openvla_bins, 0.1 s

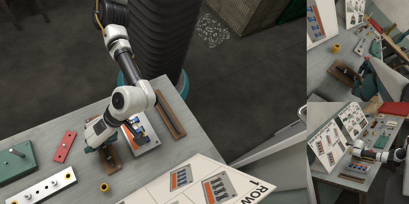R -163 142 661, -8 47 88, -86 41 -30, 10, tips 18 29 106, 18 65 107, 6 44 74, -9 40 66, -21 39 60. Base. Camera 684, 8 -47 -88

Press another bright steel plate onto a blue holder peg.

128 130 130 127 128 128 27 128 128 128 128 128 128 128 128 128 128 128 128 128 128 128 128 128 128
